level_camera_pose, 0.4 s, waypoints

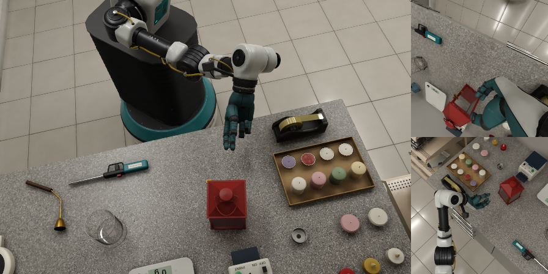R -5 837 439, -11 14 -98, -16 98 15, 35, tips 15 22 125, 24 72 126, 6 72 125, -10 40 66, -21 39 59. Camera 1872, -8 87 48, 100 9 0
R499709360489514402484598515035t500500500i500500500m500500500r500500500l500500500

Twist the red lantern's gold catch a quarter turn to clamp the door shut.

R492713354493514401488598515016t500509500i500488500m500488500r500500499l501500500
